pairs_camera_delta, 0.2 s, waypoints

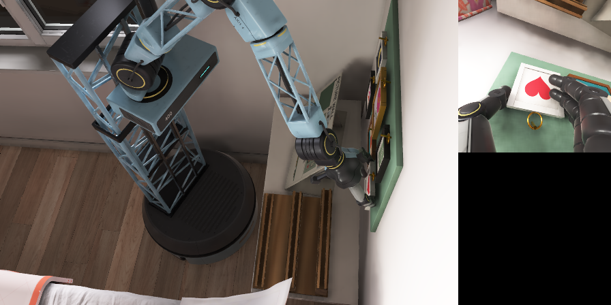R 400 94 1319, 64 41 64, -6 -81 58, 74, tips 0 -58 176, 30 35 177, 0 39 177, -30 69 178. Camera 1674, -14 -48 -86

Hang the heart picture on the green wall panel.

position x=+0 y=+0 z=+0 rotation rx=+0.0 ry=+0.0 rz=-0.1 grip=+3 thumb thumb_x=+0 thumb_y=-1 thumb_z=+0 index index_x=+0 index_y=+1 index_z=+0 middle middle_x=+0 middle_y=+2 middle_z=+0 ring ring_x=+0 ring_y=+0 ring_z=-1
